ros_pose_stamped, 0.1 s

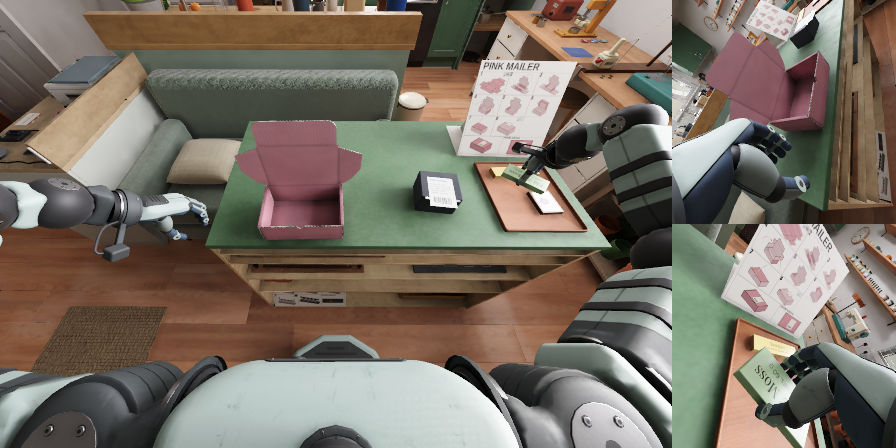R 581 -531 979, 1 0 -100, 79 -61 1, 45, tips 13 10 105, 18 67 105, 3 67 105, -11 66 102. L 385 318 1016, 1 0 -100, -77 64 -1, 36, tips 13 -15 104, 17 -64 105, 3 -64 105, -11 -64 102. Base. Head 0 57. Camera 124 -1 1440, 54 0 -84, 0 -100 0
right_pose: {position: {x: 0.5807, y: -0.5312, z: 0.9789}, orientation: {x: 0.897, y: 0.442, z: 0.004, w: 0.002}}
right_gripper: {position: 0.0446}
right_thumb: {thumb_x: 0.0129, thumb_y: 0.0097, thumb_z: 0.1046}
right_index: {index_x: 0.0176, index_y: 0.0671, index_z: 0.1052}
right_middle: {middle_x: 0.0031, middle_y: 0.0666, middle_z: 0.1053}
right_ring: {ring_x: -0.0106, ring_y: 0.0657, ring_z: 0.1022}
left_pose: {position: {x: 0.3847, y: 0.3177, z: 1.0157}, orientation: {x: -0.423, y: 0.906, z: -0.002, w: 0.002}}
left_gripper: {position: 0.0364}
left_thumb: {thumb_x: 0.0129, thumb_y: -0.0146, thumb_z: 0.1042}
left_index: {index_x: 0.0172, index_y: -0.0636, index_z: 0.1049}
left_middle: {middle_x: 0.0035, middle_y: -0.0636, middle_z: 0.1054}
left_ring: {ring_x: -0.0105, ring_y: -0.0641, ring_z: 0.1022}
base: {forward: 0.0000, left: 0.0000, turn_left: 0.000}
head: {pan: -0.002, tilt: 0.999}

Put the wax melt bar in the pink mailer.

right_pose: {position: {x: 0.5636, y: -0.4705, z: 0.9791}, orientation: {x: 0.866, y: 0.500, z: 0.000, w: -0.001}}
right_gripper: {position: 0.0298}
right_thumb: {thumb_x: 0.0119, thumb_y: 0.0337, thumb_z: 0.0996}
right_index: {index_x: 0.0169, index_y: 0.0532, index_z: 0.1032}
right_middle: {middle_x: 0.0033, middle_y: 0.0601, middle_z: 0.1041}
right_ring: {ring_x: -0.0104, ring_y: 0.0616, ring_z: 0.1015}
left_pose: {position: {x: 0.3844, y: 0.3177, z: 1.0158}, orientation: {x: -0.424, y: 0.906, z: -0.002, w: 0.002}}
left_gripper: {position: 0.0363}
left_index: {index_x: 0.0175, index_y: -0.0640, index_z: 0.1051}
left_middle: {middle_x: 0.0035, middle_y: -0.0642, middle_z: 0.1053}
left_ring: {ring_x: -0.0110, ring_y: -0.0644, ring_z: 0.1026}
base: {forward: 0.0000, left: -0.0001, turn_left: 0.000}
